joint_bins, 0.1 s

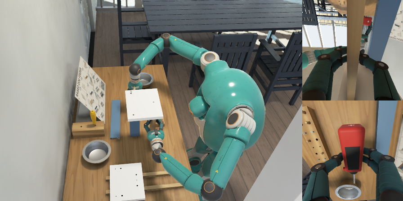R joints 84 71 -81 100 -88 75 -125, 474 -280 130, 0 0 -100, 99 -12 0, 35, tips 0 -26 145, 12 26 146, -12 26 146. L joints 49 59 -56 109 -13 34 -16, 397 14 233, 0 -100 1, 100 0 0, 11, tips 0 15 145, 12 -14 146, -12 -14 146. Torso joints 474. Base. Camera 561 966 1283, -11 -72 -68, -99 12 4

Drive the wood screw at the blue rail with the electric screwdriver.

130 132 137 128 142 127 129 41 128 128 128 128 128 128 128 128 128 128 128 128 128 128 128 128 1 128 128 128 128 128 128 128 128 128 128 128 128 128
